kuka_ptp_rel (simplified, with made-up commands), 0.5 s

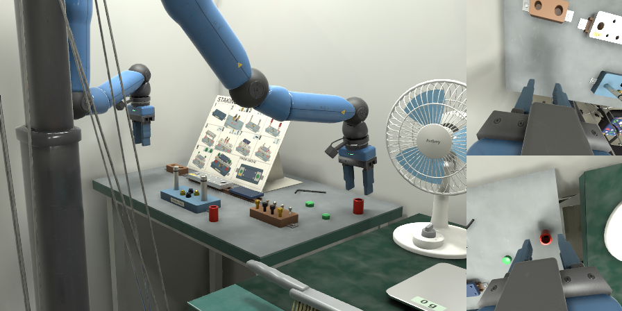R joints 17 29 54 3 -73 -17, 612 -366 76, 17 0 -98, -1 -100 0, 53. L joints 24 -14 120 0 -106 -23, 323 321 141, 0 -1 -100, 1 -100 1, 40. Torso joints 808. Base. Camera -602 -1268 511, 62 75 -23, 77 -64 0

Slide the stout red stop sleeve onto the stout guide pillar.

R: PTP_REL {A1 0.16, A2 1.09, A3 -5.07, A4 0.12, A5 3.98, A6 -0.40}
L: PTP_REL {A1 -0.22, A2 -0.08, A3 0.09, A4 -0.21, A5 0.05, A6 0.11}
